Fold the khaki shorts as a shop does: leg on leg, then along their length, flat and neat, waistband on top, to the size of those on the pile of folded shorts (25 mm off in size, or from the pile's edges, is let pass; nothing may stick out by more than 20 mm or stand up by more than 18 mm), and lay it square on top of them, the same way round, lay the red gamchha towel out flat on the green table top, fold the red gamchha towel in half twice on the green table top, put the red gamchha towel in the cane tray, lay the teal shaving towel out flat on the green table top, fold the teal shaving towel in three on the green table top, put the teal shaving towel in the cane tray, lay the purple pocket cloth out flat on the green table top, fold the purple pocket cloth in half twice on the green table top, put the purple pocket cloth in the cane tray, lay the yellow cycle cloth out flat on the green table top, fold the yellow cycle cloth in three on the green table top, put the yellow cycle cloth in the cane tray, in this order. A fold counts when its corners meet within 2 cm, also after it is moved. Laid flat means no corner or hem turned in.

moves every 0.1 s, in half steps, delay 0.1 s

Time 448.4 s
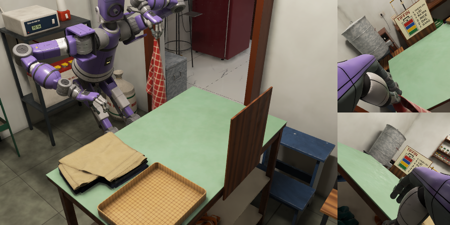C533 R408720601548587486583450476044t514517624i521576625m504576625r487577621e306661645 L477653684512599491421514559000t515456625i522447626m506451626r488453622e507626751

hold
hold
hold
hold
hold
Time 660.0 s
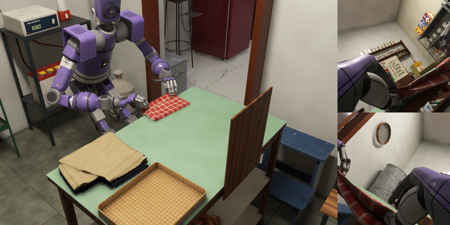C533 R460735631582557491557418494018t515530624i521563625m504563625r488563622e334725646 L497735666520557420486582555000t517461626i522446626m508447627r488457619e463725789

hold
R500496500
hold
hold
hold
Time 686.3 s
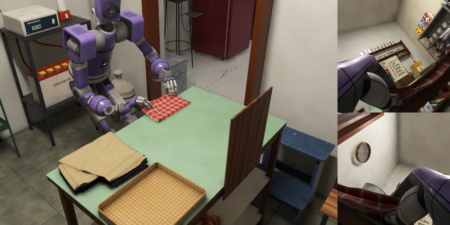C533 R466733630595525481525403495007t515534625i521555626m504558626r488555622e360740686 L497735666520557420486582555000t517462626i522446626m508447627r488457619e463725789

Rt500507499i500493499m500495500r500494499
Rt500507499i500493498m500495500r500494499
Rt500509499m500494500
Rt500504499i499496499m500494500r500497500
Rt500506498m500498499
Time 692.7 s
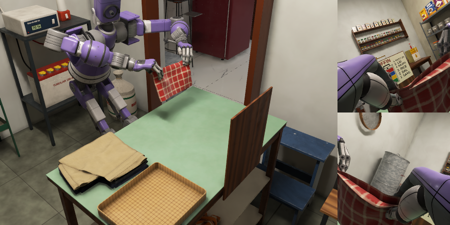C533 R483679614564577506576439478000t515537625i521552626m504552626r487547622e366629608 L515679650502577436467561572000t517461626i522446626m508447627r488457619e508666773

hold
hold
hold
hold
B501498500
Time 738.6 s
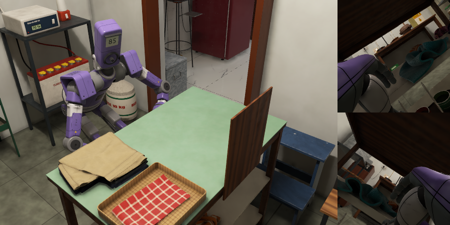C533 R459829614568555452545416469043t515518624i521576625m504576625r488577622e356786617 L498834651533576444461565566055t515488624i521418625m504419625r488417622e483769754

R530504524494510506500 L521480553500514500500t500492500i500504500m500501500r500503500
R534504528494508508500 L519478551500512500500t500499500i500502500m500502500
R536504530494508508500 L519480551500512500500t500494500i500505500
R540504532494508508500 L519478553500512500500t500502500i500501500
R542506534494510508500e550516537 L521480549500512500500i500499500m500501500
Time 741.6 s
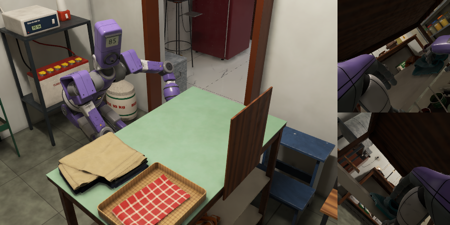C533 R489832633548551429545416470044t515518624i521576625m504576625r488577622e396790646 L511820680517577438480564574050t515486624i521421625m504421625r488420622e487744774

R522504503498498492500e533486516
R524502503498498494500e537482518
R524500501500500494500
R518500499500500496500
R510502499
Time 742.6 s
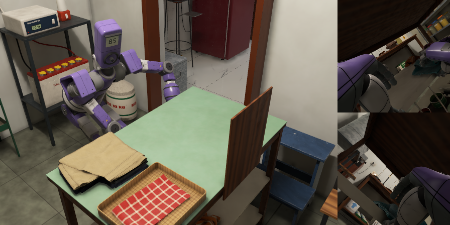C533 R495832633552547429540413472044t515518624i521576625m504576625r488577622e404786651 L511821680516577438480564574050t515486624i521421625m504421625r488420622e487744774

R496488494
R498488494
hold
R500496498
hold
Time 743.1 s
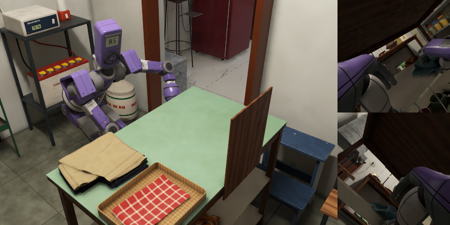C533 R495829632552547429540413472044t515517624i521576625m504576625r488577622e402787648 L511821680516577438480564574050t515486624i521421625m504421625r488420622e487744774

hold
R500502500t500503500i500498500m500497500r500496500
R498504502t500505500i500495500m500495500r500494500
R498504502
R498504502t500504500i500496500m500495500r500494499
R498504500t500504500i500496500m500495500r500494500
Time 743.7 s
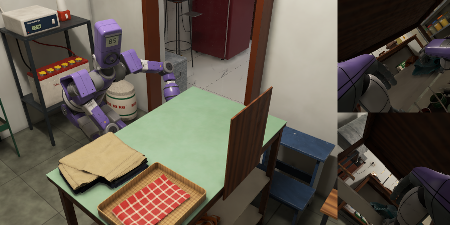C533 R494830632552547429540413472036t515521624i521572625m504572625r488572622e402787649 L511821680517577438480564574050t515486624i521421625m504421625r488420622e487744774

R498504500t500504500i500496500m500495500r500494500
R498504502t500504500i500496500m500495500r500495500
R498504502t500505500i500496500m500495500r500494500
R498504502t500505500i500496500m500495500r500494500
R498504502t500505500i500496500m500495500r500495500
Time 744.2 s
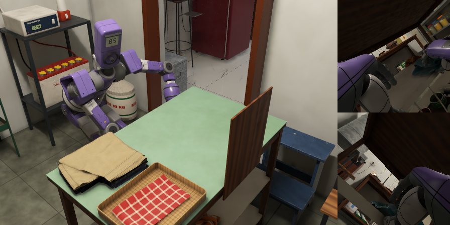C533 R494831632552547429540413472024t515526625i521566625m504564625r488563622e402787649 L511821680517577438480564574050t515486624i521421625m504421625r488420622e487744774

R498504502t500505500i500496500m500495500r500494500
R498504500t500505500i500496500m500495500r500494500
R498504500t500506500i500496500m500495500r500494500
R498504500t500506500i500495500m500495500r500494500
R498504500t500506500i500495500m500495500r500494500
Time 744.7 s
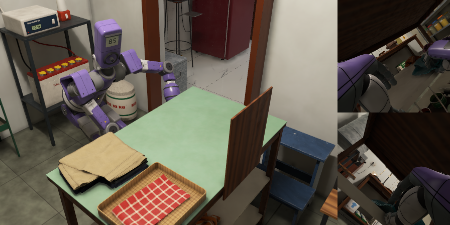C533 R493832633552547429540413472011t515532625i521560625m504557626r488554622e402787650 L511821680517577438480564574050t515486624i521421625m504421625r488420622e487744774

R498504500t500507500i500495500m500495500r500494499
R498504500t500507499i500495500m500494499
R498504500t500508499i500495500m500494499
Rt500509499i500494500m500494499
Rt500509499i500494499
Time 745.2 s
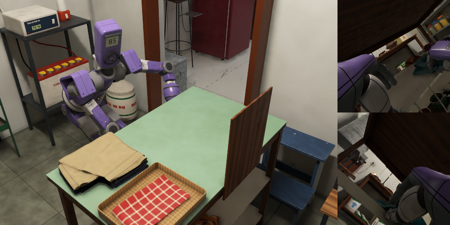C533 R493833633552547429540413472001t515537626i521554626m504552626r487549622e402787651 L511821680517577438480564574050t515486624i521421625m504421625r488420622e487744774

Rt500508499i500493498m500498499
Rt501519493i499490496m501493496
R500502498t503532486i498482492m501488494 L500502498
R496496500t505541478i497477489m501485492 L491500490498498498500
R494490502 L483500481496496498500
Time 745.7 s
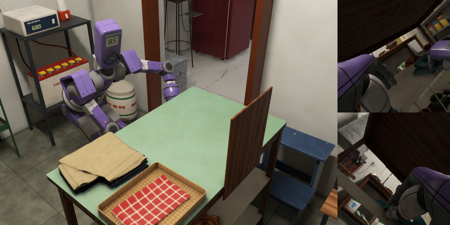C533 R493832633552547429540413472000t517541625i523553626m504550626r487549622e402787650 L510821679517576438480565573050t515486624i521421625m504421625r488420622e487744774

R488482505502498500500t503537480i496477489r500498500 L476500475496494498500
R480474507504494500500 L476500475496492498500
R470472506506488500500t502530486i497481491m499489494e452512437 L479500479496492498500
R464472500508484500500t501526489i497483493m499490495 L485502485e502508492
R457472493508482500500t500520492i498485494m499492496 L489500487498496500500
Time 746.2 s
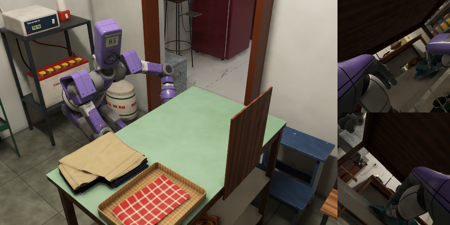C533 R487826635557550435542414471000t516542625i519554626m504549626r487547622e391790638 L505821674521574436476567570050t515486624i521421625m504421625r488420622e486748772

R451472487510482501500t502524490i500483493m501492496 L491498488
R447474485508482502500t503527487i501481492m501491495 L490500493498496500500
R445474483508484500500t503530485i500479491m501490494 L492500492498496498500
R447476483510484499500t502527487i500481492m500491495 L492500492
R449476485510482499500t500524490i497484494e442476439 L494500492498498498500
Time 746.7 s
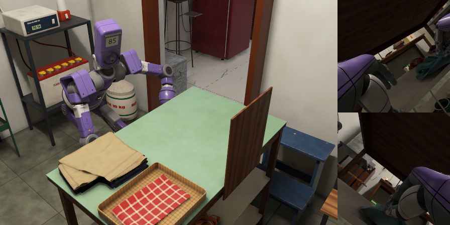C533 R474820632566555449547417471000t517542625i522553626m504549626r487547622e373788621 L503820672524573436475569568050t515486624i521421625m504421625r488420622e486750771

R451478487508484500500t500522491m501492496e448472443 L494500492498498500500
R451478487506484502500t501518493i501486495m501494497 L491500490498496500500
R453478487506486502500t501519493i501486495m501494497 L492500492
R451478487506486502500 L492500492
R453480487506486502500 L494500492500498500500
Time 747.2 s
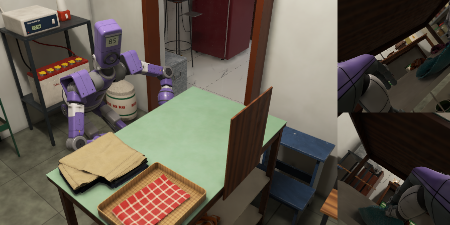C533 R461814629571559462552419472000t517540625i521553626m503548626r487547622e359780608 L501820670526572435473569567050t515486624i521421625m504421625r488420622e486752771

R453482487506484502500 L494500492
R451482485506484502500 L494500492498498498500
R451482487506486502500 L494500492498498498500
R451482485506486502500 L494500494
R451482485506484502500e454446469 L496500494500498500500
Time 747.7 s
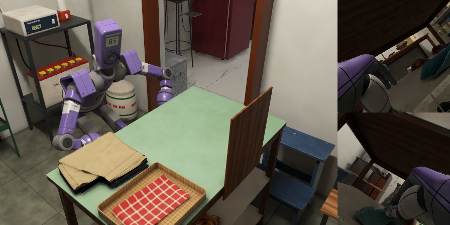C533 R449809626574562475557422475000t517540625i521553626m503548626r487547622e346769600 L500820668527571435473570566050t515486624i521421625m504421625r488420622e485754770

R451484485506484502500 L496500494498496500500
R451484485506486502500 L494502494
R459488488506488502500
R471492492504492502500 L498500498
R486496495
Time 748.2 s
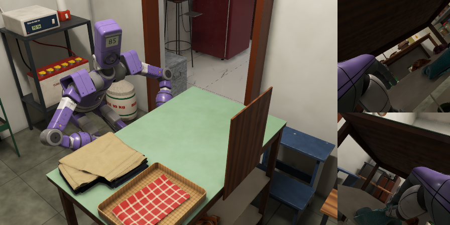C533 R438806623575564487561424478000t517540625i521553626m503548626r487547622e335756595 L499821667528571435472571565050t515486624i521421625m504421625r488420622e485755769

R496500498500498500500
R500500500
hold
hold
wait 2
R496496498 L496500496496504498500t500495500i500505500m500505500r500505500
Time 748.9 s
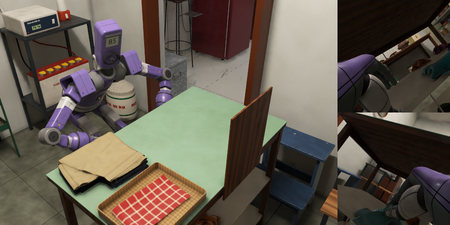C533 R437806623575564488561424479000t517540625i521553626m503548626r487547622e335756595 L498821667528571435472571565050t515486624i521421625m504421625r488420622e485755769

R490490499500498502500 L494504492494510498500t501492499m500502499
R482484497502494502500 L489506489490516499500t500498500i500502500m500502500r500502500
R478480497502492502500 L487508485488520499500t500496500i500503500m500502500r500502500
R478480497500494502500 L483510483486524499500t501486497i500509498m500506499
R480480499500494504500 L483510483488524499500t500498500i500502500m500501500
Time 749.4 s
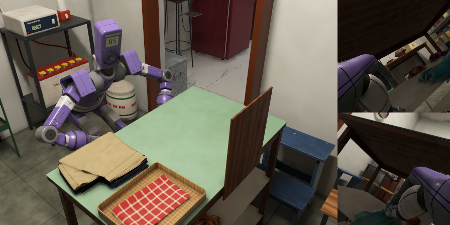C533 R433802623575566491563425480000t517540625i521553626m503548626r487547622e330750594 L496822664521565427480576562040t515480624i521426625m504424625r488424622e485758766

R480482499500494504500 L485508485488524497500t500503500i500498500m500500501
R482482497502494502500 L485508485486524497500m500498501
R484484497502494502500 L483510483486524499500
R484482497502494504500 L485510481486524499500
R486482499502494504500 L483510483488524499500
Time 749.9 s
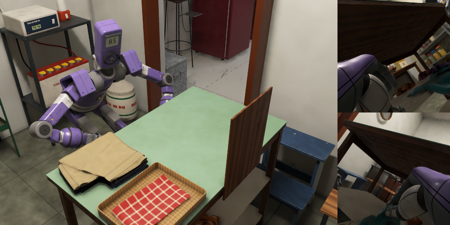C533 R429798623573568495566427483000t517540625i521553626m503548626r487547622e325742593 L491824659505555417495584555040t515480624i521426625m504425626r488425622e487762758

R488484499502494502500 L485508483488524499500
R492488498 L487508487490520499500e506512460
R494492498500496502500 L491506488492514498500
L496502494496508498500
R500498500 L498502498
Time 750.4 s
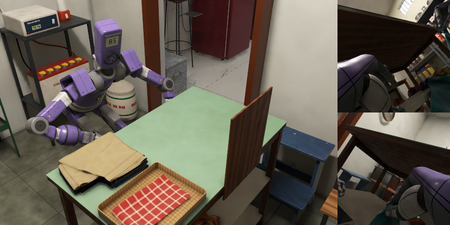C533 R426795622572569499569429485000t516540625i521553626m503548626r487547622e322737594 L487825655491547412505588547040t515480624i521426625m504425625r488425622e487765749

R500498500
hold
hold
hold
hold
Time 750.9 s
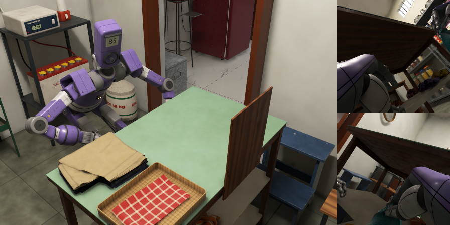C533 R426794622572569499569429485000t516540625i521553626m503548626r487547622e322737594 L487825655490547412505588547040t515480624i521426625m504425625r488425622e487765749

hold
hold
hold
hold
hold
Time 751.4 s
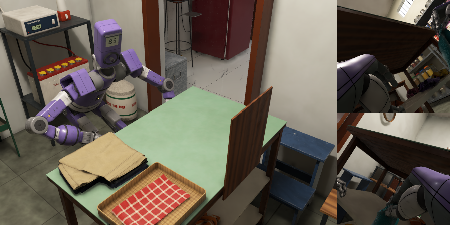C533 R426794622572569499569429485000t516540625i521553626m503548626r487547622e322737594 L487825655490547412505588547040t515480624i521426625m504425625r488425622e487765749

hold
hold
hold
hold
hold
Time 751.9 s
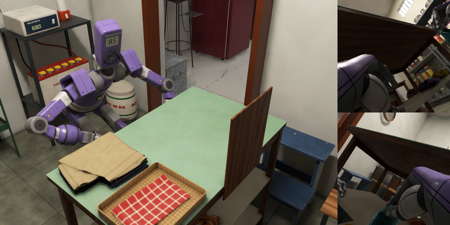C533 R426794622572569499569429485000t516540625i521553626m503548626r487547622e322737594 L487825655490547412505588547040t515480624i521426625m504425625r488425622e487765749

hold
hold
hold
hold
hold
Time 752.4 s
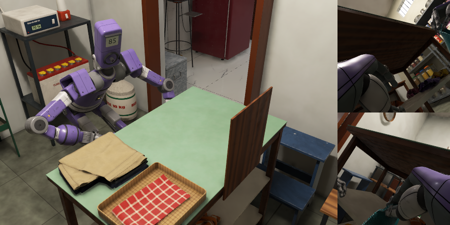C533 R426794622572569499569429485000t516540625i521553626m503548626r487547622e322737594 L487825655490547412505588547040t515480624i521426625m504425625r488425622e487765749

hold
hold
hold
hold
hold
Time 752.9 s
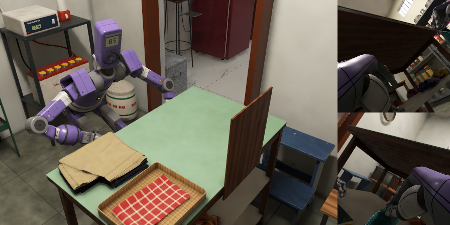C533 R426794622572569499569429485000t516540625i521553626m503548626r487547622e322737594 L487825655490547412505588547040t515480624i521426625m504425625r488425622e487765749

hold
hold
hold
hold
hold
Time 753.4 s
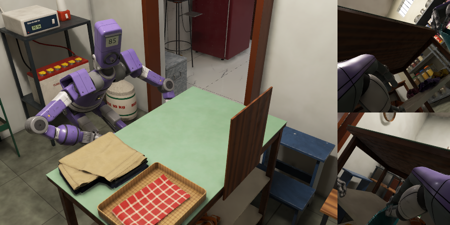C533 R426794622572569499569429485000t516540625i521553626m503548626r487547622e322737594 L487825655490547412505588547040t515480624i521426625m504425625r488425622e487765749

hold
hold
hold
hold
R500496500 L500496500
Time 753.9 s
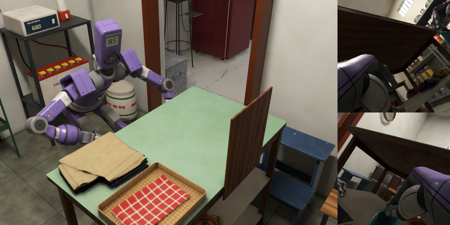C533 R426794622572569499569429485000t516540625i521553626m503548626r487547622e322737594 L487825655490547412505588547040t515480624i521426625m504425625r488425622e487765749

R500486500e496490504 L500486500e488496509
R500476500e492480508 L502474500498500500500e479490513
R498466500e491470511 L502464500e475480512
R500456500e489464513 L500456500e477470511
R500446500e487458513 L500446500e479462513
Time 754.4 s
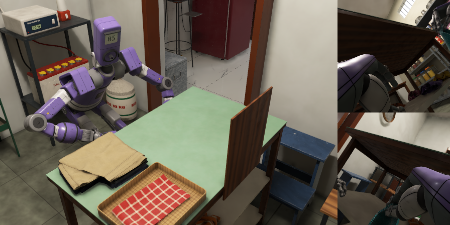C533 R426788622572569499568429485000t516540625i521553626m503548626r487547622e320731596 L487819655490546412505589546040t515480624i521426625m504425625r488425622e483761752

R500446500500500498500e487456513 L500446500e481460513
R500452500e491460511 L500452500e482462507
R500458500e493462510 L500458500e484464501
R500456500e493462510 L502458500e484462501
R500458500e493462510 L500460500e484464499
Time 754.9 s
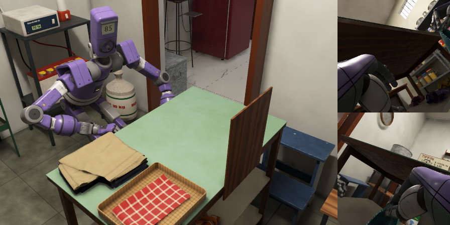C533 R426775622573569499568428485000t516540625i521553626m503548626r487547622e317720599 L487806655490546412505589546040t515480624i521426625m504425625r488425622e479751754

R500460500e494464508 L500460500e484464499
R500456500e492460508 L500456500e486462501
R500458500e494462508 L500458500e488462501
R500462500e494464508 L498462500e488466499
R500458500e494464508 L502458500e488464501
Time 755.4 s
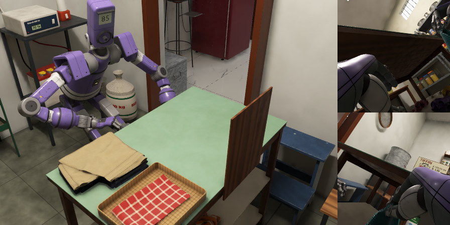C533 R426764622573569499568428485000t516540625i521553626m503548626r487547622e316711601 L487795655490546412505589546040t515480624i521426625m504425625r488425622e475742754

R500460500e494464508 L500460500e488464501
R500458500e494464508 L500460500e488464501
R500458500e494464508 L500460500e490464501
R500460500e494464506 L500460500e490464501
R500458500e494464506 L500458500e490464503
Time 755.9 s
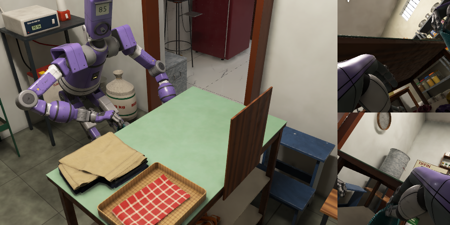C533 R426754622573569499568428485000t516540625i521553626m503548626r487547622e314701603 L487784655490546412505589546040t515480624i521426625m504425625r488425622e473732754

R500458498e492464506 L500458500e490464503
R500460500e494466508 L500462500e490466503
R500460500e494466506 L500460500e488466503
R500462500e494468508 L500462500e488468503
R500466500e495470510 L498468500e486470499
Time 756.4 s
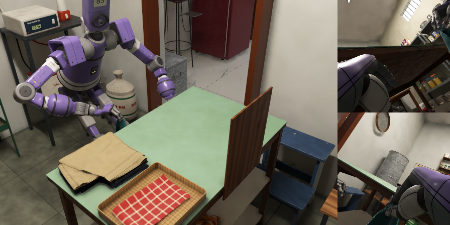C533 R426743622573569499568428485000t516540625i521553626m503548626r487547622e312692604 L487774655490546412505589546040t515480624i521426625m504425625r488425622e470724754

R500476502500500502500e495478510 L498478500e486476495
Re494492508 L498490502e488490497
Le492498502
hold
hold
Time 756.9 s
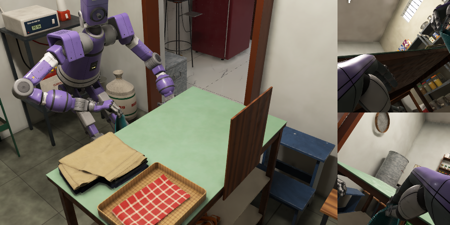C533 R426740622572569499569429485000t516540625i521553626m503548626r487547622e312690606 L487770655490546412505589546040t515480624i521426625m504425625r488425622e467721754

hold
hold
R498498500
hold
L500500500
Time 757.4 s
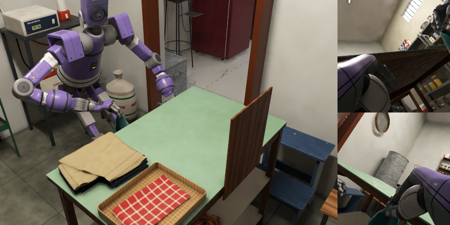C533 R426739622572569499569429485000t516540625i521553626m503548626r487547622e311690606 L487770655490546412505589546040t515480624i521426625m504425625r488425622e468721754

hold
hold
hold
hold
hold
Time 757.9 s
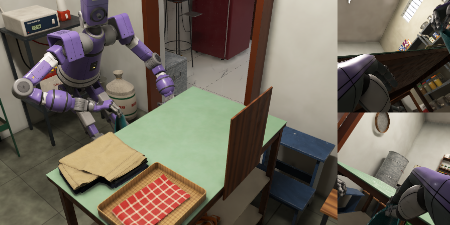C533 R426739622572569499569429485000t516540625i521553626m503548626r487547622e311690606 L487770655490546412505589546040t515480624i521426625m504425625r488425622e467721754

R504498502500502500500 L500502504500498506500t500502500i500498500m500498500r500498500
R506498504500504500500 L498504508501494512500
R510494507500508500500 L499506512499492518500
R513494511500510500500 L497508514497492520500
R515494511500510500500 L495508514497490524500
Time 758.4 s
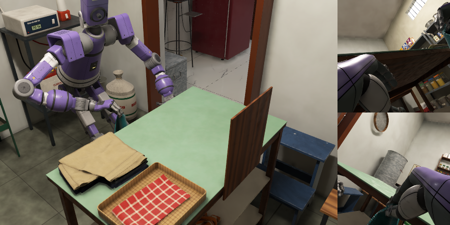C533 R427739623572569496568429482000t516540625i521553626m503548626r487547622e312693607 L487771657489545411495589546044t515482624i521424625m504424626r488424622e466722756

R515494511500510500500 L497508514497490524500
R513494511500510500500 L497510516497490524500
R513494511500510500500 L495510516497490524500
R513494509498508500500 L495510514499490524500
R515494511498508500500 L495508512497490524500
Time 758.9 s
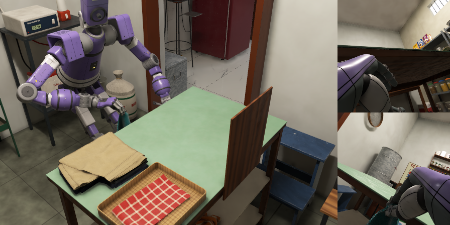C533 R431737626571569490566429476000t517540625i521553626m503548626r487547622e315699608 L486773661488541410472586543044t515482624i521424625m504423626r488423622e461724759

R515494511500510500500 L495508512497490524500
R515494511500510500500 L493510512497490524500
R513494511500510500500 L495510512497490524500
R513494511498510500500 L493510512497490524500
R513494511500510500500 L493508510497490524500
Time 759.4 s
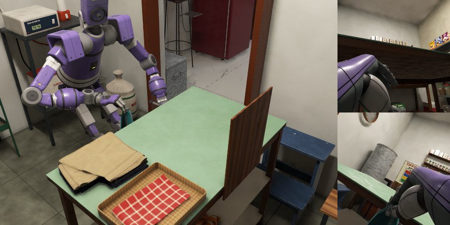C533 R434736628570569484564429471000t517540625i521553626m503548626r487547622e319706610 L484776664487536408450578538044t515482624i521424625m504423626r488423622e457726762

R513496511500510500500 L493508510499490524500
R513496511500510500500 L492510508499490524500
R515494511498510500500 L490510509497490524500
R515494511500510500500 L490508509497490524500
R513494511500510500500 L490508509497490524500
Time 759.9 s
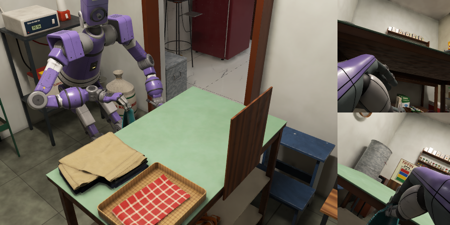C533 R438735631568569477561429466000t517540625i521553626m503548626r487547622e325713614 L482778667488532406431565531044t515482624i521424625m504423626r488423622e453728765

R513494511500510500500 L490510507497490524500
R513494511500510500500 L490510507497490524500
R513496511500510500500 L490508507497490524500
R513496511500510500500 L490508509497490524500
R513496511500510500500 L490508507497490524500
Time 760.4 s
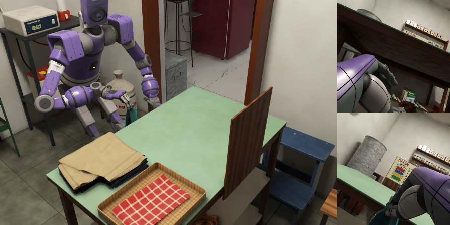C533 R441734634566569471558429461000t517540625i521553626m503548626r487547622e331721618 L480780668490528405416549523044t515482624i521424625m504423626r488423622e448729768

R513496511500510500500 L490510507499490524500
R513496511500510500500 L490508505497490524500
R513494511500510500500 L490508505497490524500
R513494511500510500500 L488508505497490524500
R513496511500512500500 L488508505499490524500
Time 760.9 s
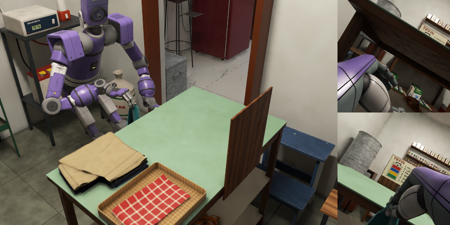C533 R444732636563569466554429456000t517540625i521553626m503548626r487547622e337727624 L477782670492525403406530515044t515482624i521424625m504423626r488423622e443730771

R513496511500512500500 L488508505497490524500
R513496511500510500500 L488508503497490524500
R513496511500510500500 L488508503497490524500e484500507
R513496511500510500500 L488508503499492524500
R511496509500508500500 L490508503499492520500
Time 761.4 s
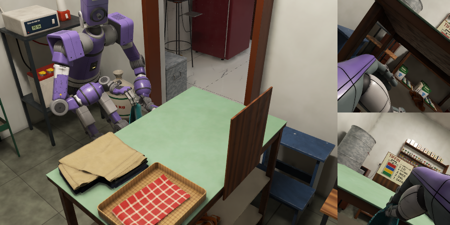C533 R448731639560569459549429451000t517540625i521553626m503548626r487547622e344732632 L475784671496522402401508506044t515482624i521424625m504423626r488423622e438730773

R508498506500506500500 L492506500499494514500
hold
hold
R500498502
hold
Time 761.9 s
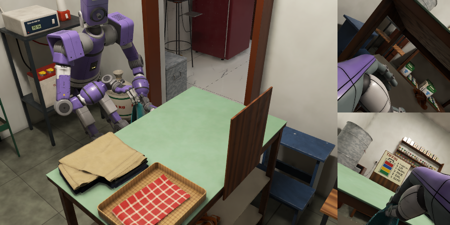C533 R449731640558569457548429449000t517540625i521553626m503548626r487547622e346734634 L473785671497521402400500503044t515482624i521424625m504423626r488423622e436730773

hold
hold
hold
hold
hold
